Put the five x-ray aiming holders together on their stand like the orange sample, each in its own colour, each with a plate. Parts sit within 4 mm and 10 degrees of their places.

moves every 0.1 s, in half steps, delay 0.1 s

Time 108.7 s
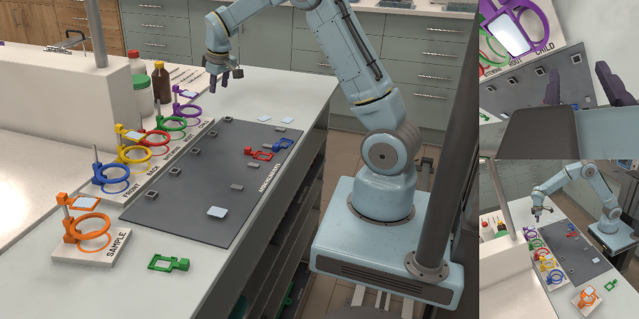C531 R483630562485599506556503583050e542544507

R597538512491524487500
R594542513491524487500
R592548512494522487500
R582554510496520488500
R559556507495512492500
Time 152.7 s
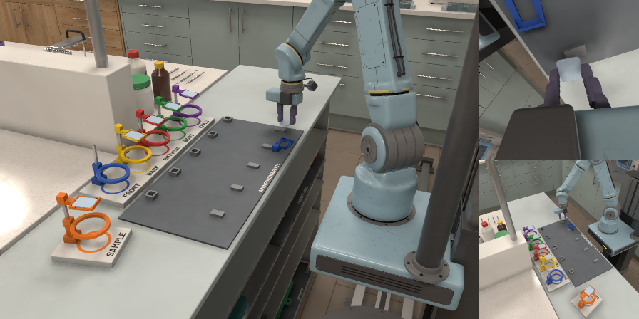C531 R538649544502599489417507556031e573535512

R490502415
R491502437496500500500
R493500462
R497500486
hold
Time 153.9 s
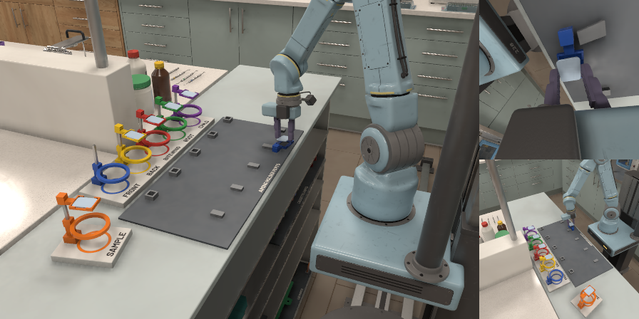C531 R535650523503598482417513555031e571533506

R502508501
R504504505501500498500
R505502508504500498500
R503504507512498493500
R501504503518496488500
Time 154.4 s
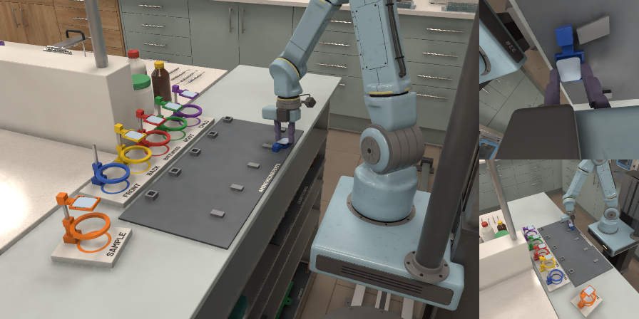C531 R535653525505599484417513555031e570534508

R497502501514498493500
R495502504507500500500
R498506503509500513500
R497508501513500520500
R501506498509500515500
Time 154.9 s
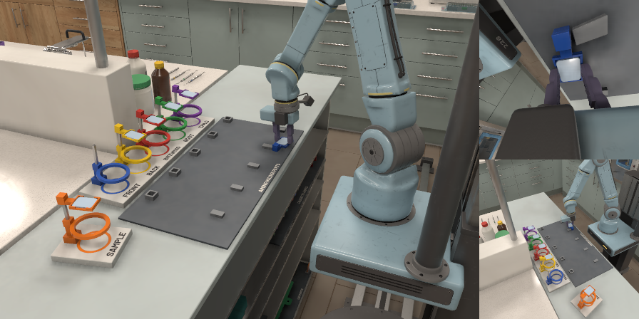C531 R534654526506600495417508555031e568533504

hold
hold
hold
R500500500500500500505
hold
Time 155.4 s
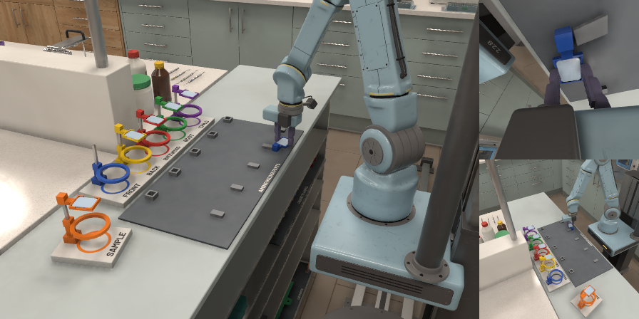C531 R535654525499600499416500555031e569532503

hold
hold
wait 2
R499492497493500503500
R499484494488500507490
R491486485487500509500
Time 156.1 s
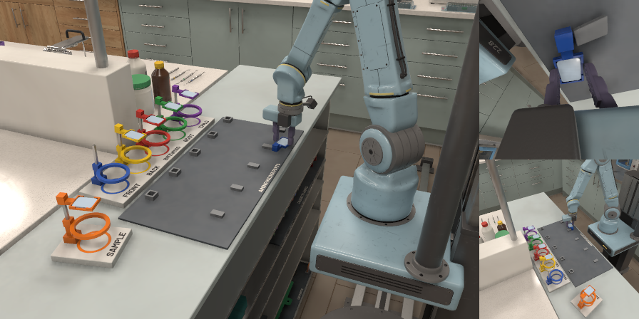C531 R534654525499600498416500555036e570532503

R479492474487498509500
R471500467486498507500
R471504467486498507500
R476506478491500506500
R484506487
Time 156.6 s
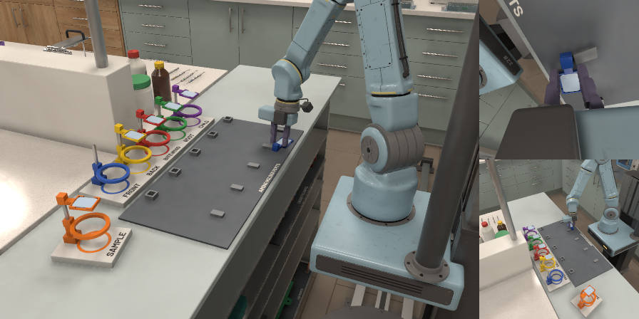C531 R529652518491598485416501554026e572533506

R491504492
hold
hold
R500502500500500500474
hold
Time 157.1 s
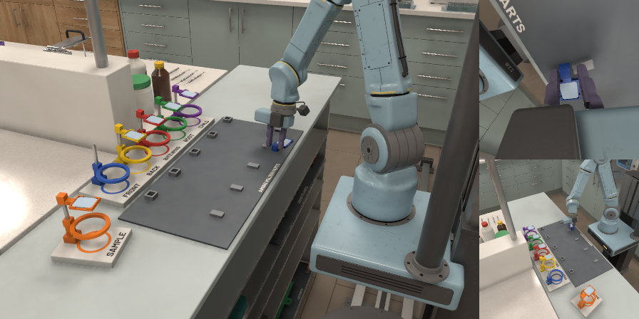C531 R527653517490598484416500554026e571533506

hold
hold
hold
hold
R502488501
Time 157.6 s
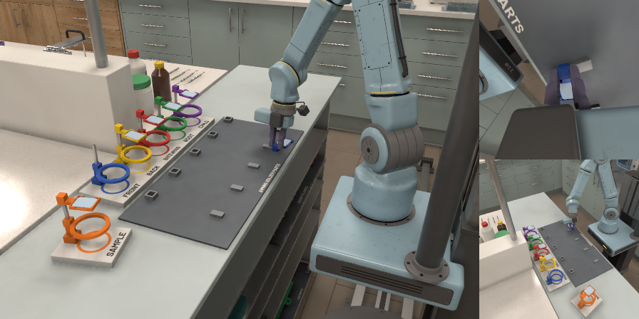C531 R526653517489598484416500554015e571533506

R500474500
R494468498
R484472495500502500500
R461472487501508498500
R434472477501516498500
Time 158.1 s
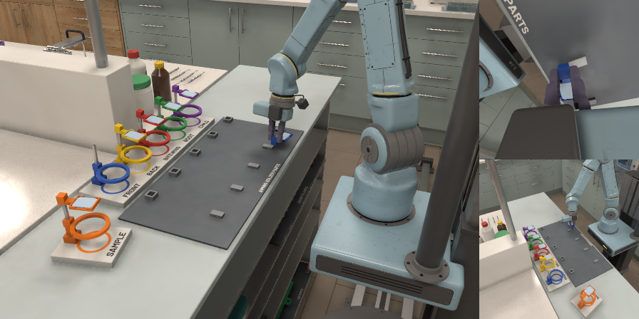C531 R525647516489598484416500555015e573531501

R417472470502526497500
R409472468502536497500
R406472468501540498500
R405474467501540498500
R406474468501540498500
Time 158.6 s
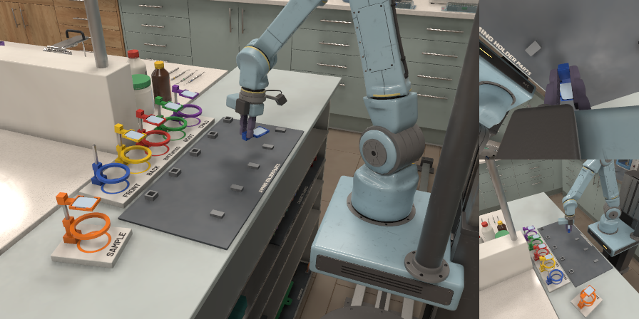C531 R503639508488599489434501575015e565532497

R406476468503540499500
R406476468503542499500
R405476467501542498500
R406476468500540500500
R406478468502540501500
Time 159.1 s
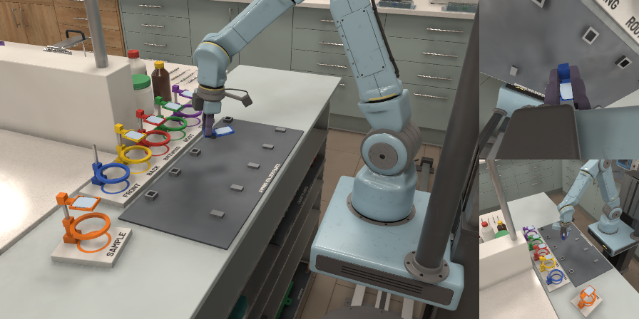C531 R477632499487599495467500594015e551536493

R405476467502542501500
R406478465501540503500
R405478467501540503500
R405478467501540503500
R406480468500540504500
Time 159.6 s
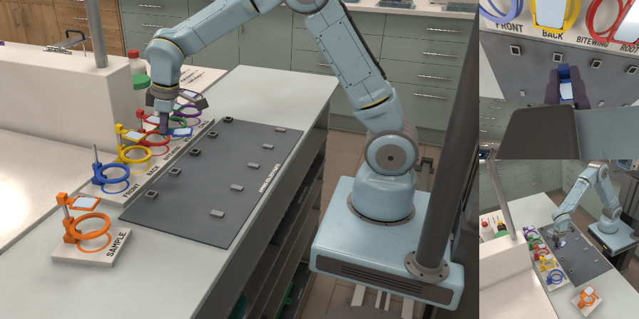C531 R450626490485599502505499600015e534543487

R406480468500538504500
R406480468500532504500
R408484469501524503500
R422490473501514503500
R436494478
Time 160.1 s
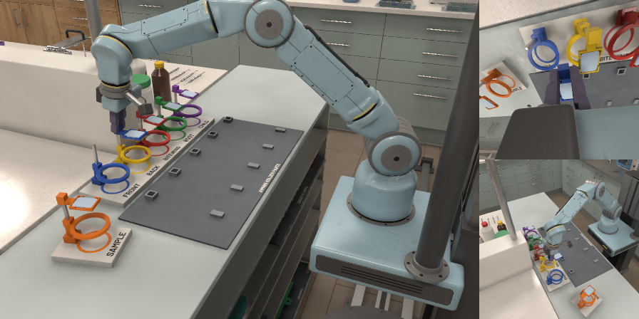C531 R425620482483598507537499593015e515559478

R463498488
R486502496
hold
hold
R500500500
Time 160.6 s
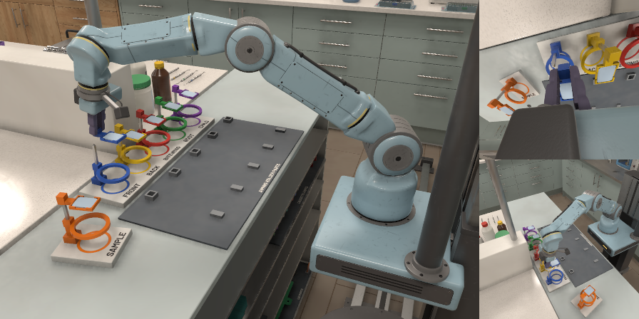C531 R416620478482598508539500592015e507568476

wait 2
R496504488501500506500
R492508476503500509500
R492510476505500508500
R493512486
R496514495
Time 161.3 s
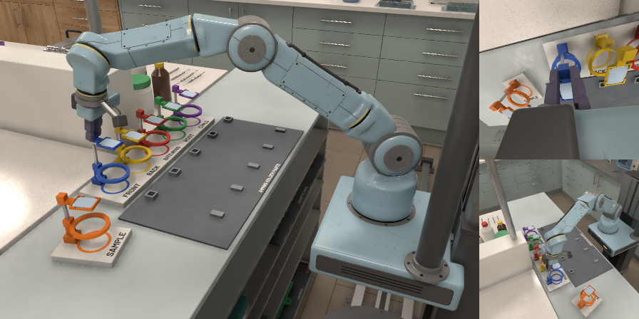C531 R414622474477597510539500592015e507567473

R498516499
R500518500
R500518500501500503500
R500514500
R500508500501500503500
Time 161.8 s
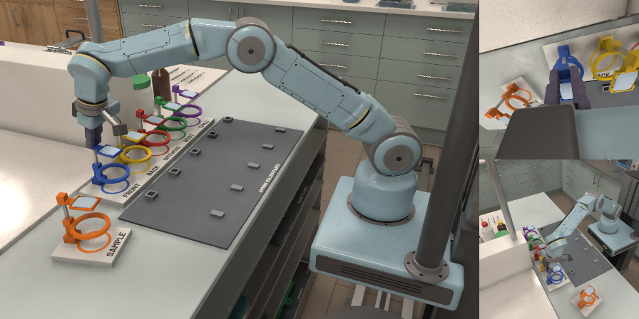C531 R414626474476597510539500592015e507568473

R500504500
hold
hold
hold
R500502500502500501511
hold
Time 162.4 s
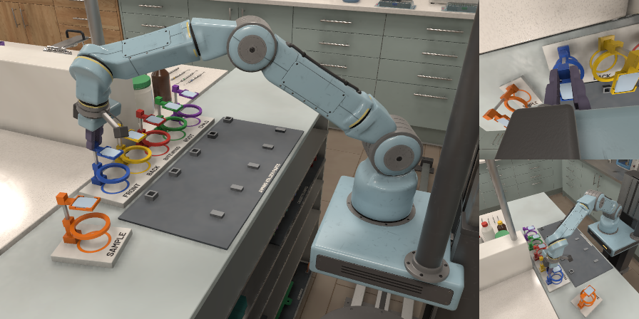C531 R414627474475596510539500592015e508567473

R500500500500500500500
hold
hold
hold
hold
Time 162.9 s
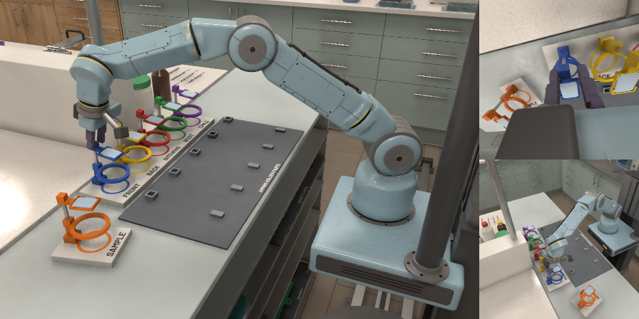C531 R414627474475596511539500592026e508567473

R510492492
R520482484500500500540
R532474487500500500540
R544474498499500497540
R566468512497500493535
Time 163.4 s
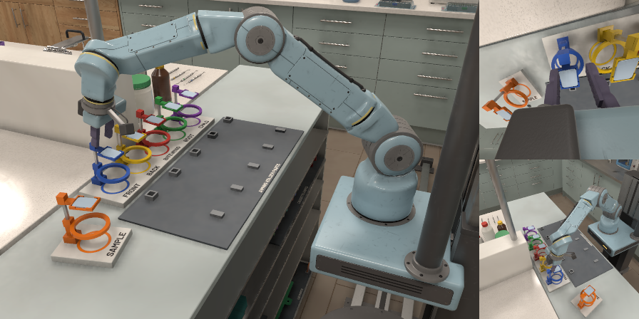C531 R419623472475596511539500592044e511562472

R585460524495500490500
R595456533494500487500
R597456534492500483500
R596458531493500481500
R596456531493498481500
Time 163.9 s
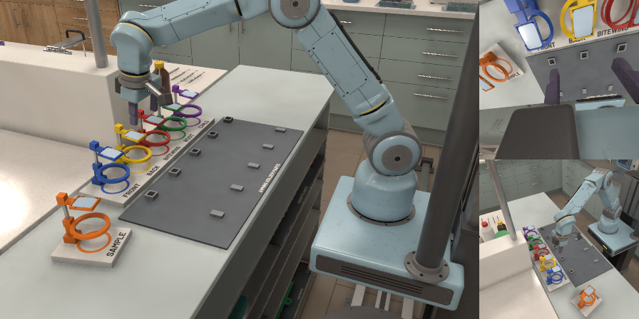C531 R443612479486599505539500592072e528546477

R598456532493498481500
R594458532494500484500
R578464527496500488500
R560470522
R535484516499500497500
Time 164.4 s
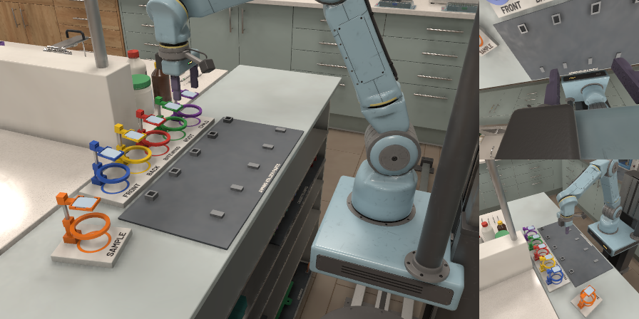C531 R467601486499600500538500592072e546536480

R514494504
R502498501
hold
hold
hold
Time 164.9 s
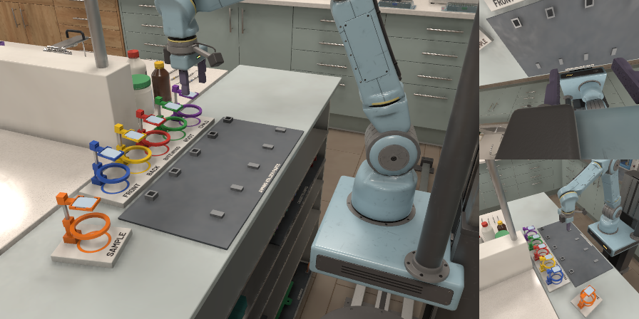C531 R470599488500600500538500592072e551534480

hold
hold
hold
hold
hold
